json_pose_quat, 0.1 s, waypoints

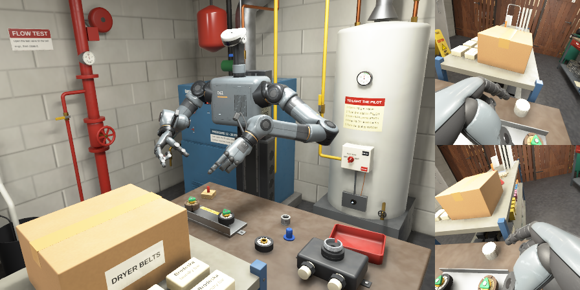R 596 6 1046, 9 74 -67, 95 -26 -16, 68, tips 17 -12 122, 29 102 125, 6 44 75, -13 40 67. L 588 207 1049, 16 -69 -71, -95 -31 9, 68, tips 17 12 122, 29 -102 125, 6 -44 75, -13 -40 68. Camera 1458 803 1443, -79 -54 -28, -55 83 -5
{"right": {"position": [0.596, 0.006, 1.046], "rotation": [0.302, -0.745, -0.528, -0.274], "gripper": 0.068, "thumb": [0.017, -0.012, 0.122], "index": [0.029, 0.102, 0.125], "middle": [0.006, 0.044, 0.075], "ring": [-0.013, 0.040, 0.067]}, "left": {"position": [0.588, 0.207, 1.049], "rotation": [0.255, 0.759, -0.527, 0.284], "gripper": 0.068, "thumb": [0.017, 0.012, 0.122], "index": [0.029, -0.102, 0.125], "middle": [0.006, -0.044, 0.075], "ring": [-0.013, -0.040, 0.068]}}

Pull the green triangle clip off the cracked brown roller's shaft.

{"right": {"position": [0.596, 0.007, 1.041], "rotation": [0.301, -0.744, -0.528, -0.276], "gripper": 0.057, "thumb": [0.017, -0.004, 0.124], "index": [0.028, 0.090, 0.125], "middle": [0.006, 0.044, 0.074]}, "left": {"position": [0.590, 0.201, 1.041], "rotation": [0.252, 0.758, -0.528, 0.288], "gripper": 0.058, "thumb": [0.017, 0.004, 0.124], "index": [0.028, -0.095, 0.126], "middle": [0.006, -0.044, 0.074], "ring": [-0.013, -0.040, 0.067]}}
